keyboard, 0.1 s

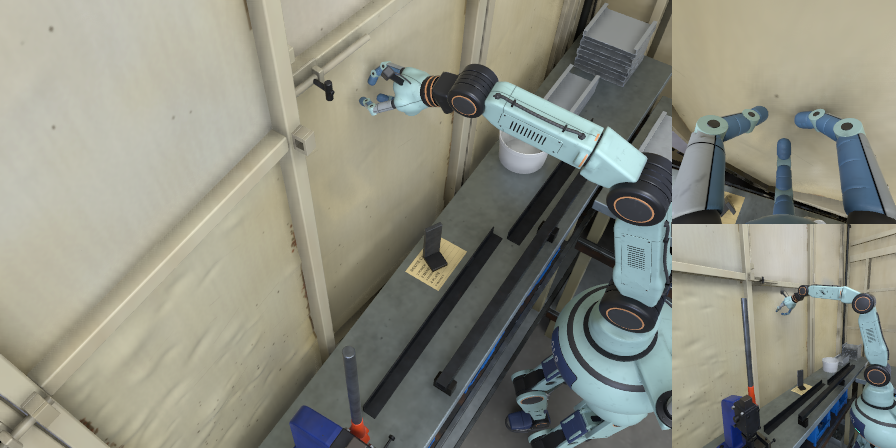R 10 1051 1030, -72 48 50, 58 0 82, 37, tips 0 -29 147, 17 13 144, -26 15 147. Camera 1646, -5 83 56, 100 6 0

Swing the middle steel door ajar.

> a5 w4 e1 z19 index 3 0 0
